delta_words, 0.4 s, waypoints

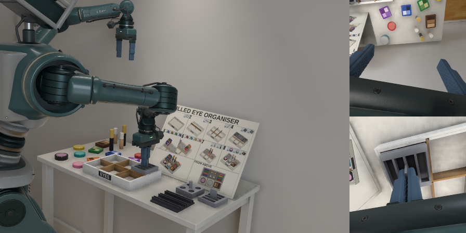R -81 534 1464, 0 100 0, -62 0 -79, 3. L -210 152 1757, 0 100 0, -56 0 83, 110. Base. Camera 604, 2 23 97, 100 -7 0

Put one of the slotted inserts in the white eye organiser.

R down 11 close 3
